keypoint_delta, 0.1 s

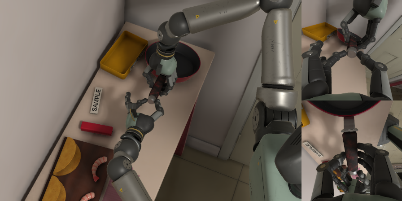R 120 1443 959, -8 97 -21, 94 0 -35, 24, tips 0 -22 145, 23 20 146, 0 20 146, -23 20 146. L 93 1435 886, 33 24 91, 92 -31 -25, 25, tips 0 22 145, 23 -77 145, 0 -20 146, -23 -78 145. Base. Camera 2426, 6 85 53, 100 -7 0

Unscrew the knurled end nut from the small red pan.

R500499500514500495486500505t500525489i500485494m500484494r500484494 L500499500507521492494480507t500504500i500500500m500496500r500500500 B500500500
